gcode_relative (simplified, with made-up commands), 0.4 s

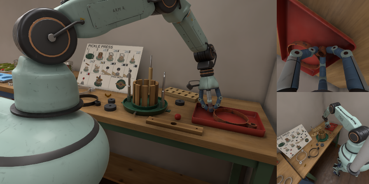R 522 -371 30, -14 -26 -96, 99 2 -15, 21, tips 0 -22 146, 16 9 146, -13 7 145. Base. Camera -321 -384 366, 86 39 -32, 42 -91 2

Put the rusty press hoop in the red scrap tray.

G91 G1 X0.0 Y-0.4 Z-8.4 A4.1 B-2.0 C-0.1 S6.4
M100 (thumb) 0.0 -22.2 13.2
M100 (index) 15.3 12.6 9.9
M100 (middle) -18.6 17.9 17.2
